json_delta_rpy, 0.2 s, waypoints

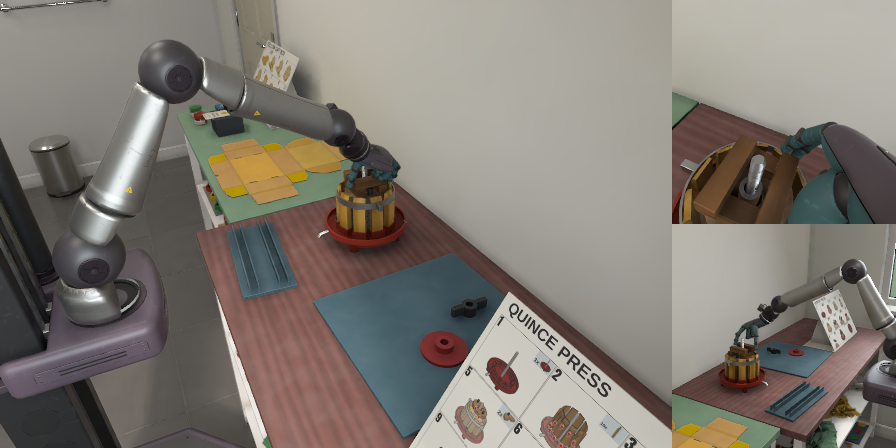R 685 160 177, 1 37 -93, 100 -2 0, 91, tips 16 -7 124, 24 99 125, 7 99 125, -10 42 57, -22 41 51. Base. Camera 210 -824 736, 30 79 -53, 92 -39 -5

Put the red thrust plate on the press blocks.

{"arm": {"position": {"x": -0.5, "y": -0.1, "z": 14.2}, "rotation": {"roll": -0.2, "pitch": 0.1, "yaw": 0.0}, "grip": 0.96, "thumb": {"thumb_x": 0.1, "thumb_y": -0.1, "thumb_z": 0.0}, "index": {"index_x": -0.1, "index_y": 0.8, "index_z": 0.0}, "middle": {"middle_x": 0.0, "middle_y": 1.8, "middle_z": -0.1}, "ring": {"ring_x": 0.0, "ring_y": -1.4, "ring_z": 4.6}, "little": {"little_x": 0.6, "little_y": -1.0, "little_z": 4.0}}, "base": {"forward": 0.0, "left": 0.2, "turn_left": 0.0}}
